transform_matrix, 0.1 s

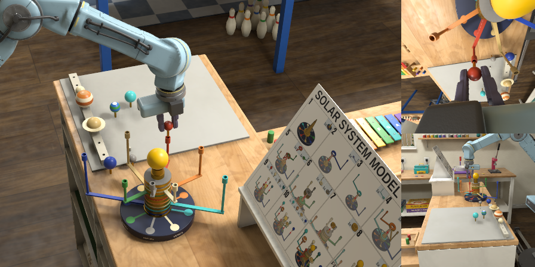R 645 -74 203, 6 0 -100, -100 0 -6, 22. Base. Camera 239 -1226 1236, 29 70 -66, 94 -35 4
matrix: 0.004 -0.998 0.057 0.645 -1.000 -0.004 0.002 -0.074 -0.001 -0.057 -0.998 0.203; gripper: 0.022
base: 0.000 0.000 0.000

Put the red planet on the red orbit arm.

matrix: 0.004 -0.998 0.057 0.644 -1.000 -0.004 0.002 -0.074 -0.001 -0.057 -0.998 0.193; gripper: 0.000
